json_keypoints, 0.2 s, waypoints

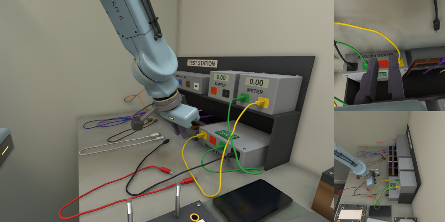R 610 -58 89, 41 9 -91, -20 98 1, 17. Base. Camera 380 -433 275, 44 85 -28, 89 -45 2
{"arm": {"points": [560.7, -68.3, 197.9, 613.5, -76.0, 88.9, 606.3, -39.7, 89.1]}, "base": [0.0, 0.0, 0.000]}

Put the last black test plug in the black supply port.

{"arm": {"points": [553.9, 9.7, 176.8, 606.9, 13.9, 67.6, 591.7, 47.7, 67.8]}, "base": [0.0, 0.2, 0.000]}
